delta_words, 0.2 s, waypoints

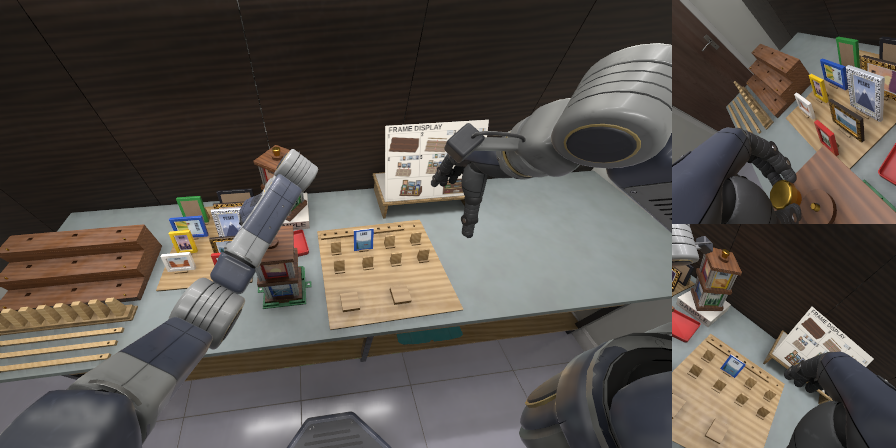R 193 303 313, 0 100 0, -12 0 99, 96, tips 15 -12 123, 21 106 124, 4 106 125, -13 107 122, -28 104 102. L -192 532 455, 0 100 0, 100 0 -10, 20, tips 14 -32 123, 24 -65 125, 6 -69 125, -10 -43 56, -22 -42 51. Base. Head -7 48. Camera 870, 0 75 66, 100 0 0

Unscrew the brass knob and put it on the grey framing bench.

R near 1 L left 12 down 6 away 2 cw 2 close 15t502474489i499509497m500516494r500500500l500500500 B500500500
